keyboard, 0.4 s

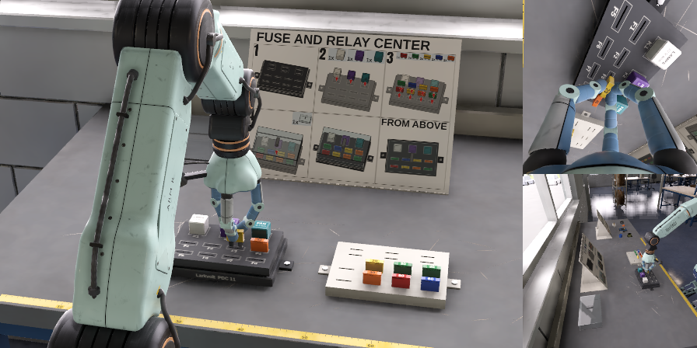R -64 774 1246, 0 100 1, 22 -1 97, 3, tips 0 -13 146, 5 5 145, -5 5 144. Base. Camera 844, -1 47 88, 100 3 0

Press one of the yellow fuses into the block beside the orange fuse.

> f17 w1 z20
